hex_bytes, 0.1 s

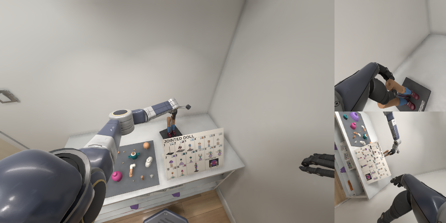R 456 355 89, 26 94 22, -62 0 78, 96, tips 15 -12 123, 21 106 124, 4 106 125, -13 107 122, -28 104 102. L 51 627 622, 1 100 -1, -3 -1 -100, 24, tips 15 -27 124, 24 -65 126, 7 -66 125, -11 -43 56, -22 -42 51. Base. Camera 849, 0 68 73, 100 0 0

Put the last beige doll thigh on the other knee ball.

800800800800800800000800800800800800800800800800800800800800800800800802805800800800E7F800800800800800800800800800800800800800800800800800800
